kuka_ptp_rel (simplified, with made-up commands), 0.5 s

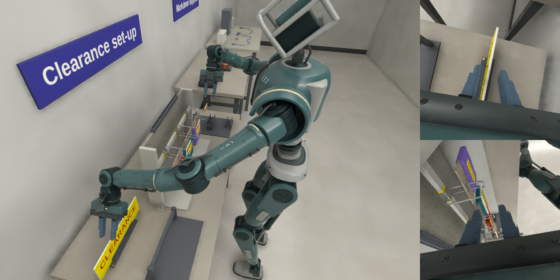R joints 57 49 -45 119 -87 96 -33, 389 -146 350, -3 41 -91, -99 -10 -1, 30. L joints 61 46 -75 49 -131 78 105, 525 557 134, -6 50 -86, 99 11 0, 30. Torso joints 479. Base. Camera 78 868 900, 22 -75 -62, -95 -30 3

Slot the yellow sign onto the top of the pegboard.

R: PTP_REL {A1 -2.23, A2 8.22, A3 4.45, A4 1.90, A5 5.33, A6 0.26, A7 -4.63}
